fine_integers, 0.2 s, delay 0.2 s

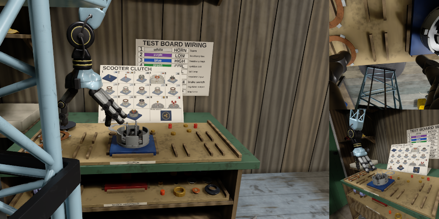R 456 79 128, 0 -1 -100, 16 -99 1, 125, tips 0 -76 176, 30 124 158, 0 73 178, -30 123 158. Camera -281 -303 405, 95 15 -28, 16 -99 4
45624,7934,12774,31181,2455,20,12548,0,-7570,17595,3034,12368,15798,0,7307,17838,-3034,12341,15821

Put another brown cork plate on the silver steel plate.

41591,16332,10509,30695,-6426,45,12595,0,-7625,17587,3034,12456,15722,0,7342,17832,-3034,12462,15710
